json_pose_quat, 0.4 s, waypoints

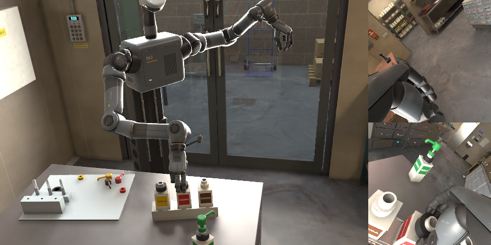R 633 -257 1022, 0 0 -100, 75 -67 0, 50, tips 17 13 124, 27 80 125, 6 80 124, -13 42 62. L 426 537 1380, 0 0 -100, -90 -44 0, 5, tips 17 -36 124, 24 -57 125, 6 -57 125, -13 -40 67. Base. Camera 1710 -928 1906, -76 49 -43, 57 82 -7
{"right": {"position": [0.633, -0.257, 1.022], "rotation": [0.001, -0.913, -0.409, 0.000], "gripper": 0.050, "thumb": [0.017, 0.013, 0.124], "index": [0.027, 0.080, 0.125], "middle": [0.006, 0.080, 0.124], "ring": [-0.013, 0.042, 0.062]}, "left": {"position": [0.426, 0.537, 1.380], "rotation": [0.000, 0.847, -0.531, -0.001], "gripper": 0.005, "thumb": [0.017, -0.036, 0.124], "index": [0.024, -0.057, 0.125], "middle": [0.006, -0.057, 0.125], "ring": [-0.013, -0.040, 0.067]}, "base": [0.000, 0.000, 0.000]}

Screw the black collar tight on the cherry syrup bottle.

{"right": {"position": [0.633, -0.257, 1.021], "rotation": [0.004, -0.652, -0.758, -0.001], "gripper": 0.049, "index": [0.026, 0.080, 0.125], "middle": [0.006, 0.080, 0.125], "ring": [-0.013, 0.041, 0.066]}, "left": {"position": [0.427, 0.538, 1.379], "rotation": [0.000, 0.848, -0.531, -0.003], "middle": [0.006, -0.058, 0.125], "ring": [-0.013, -0.041, 0.067]}}
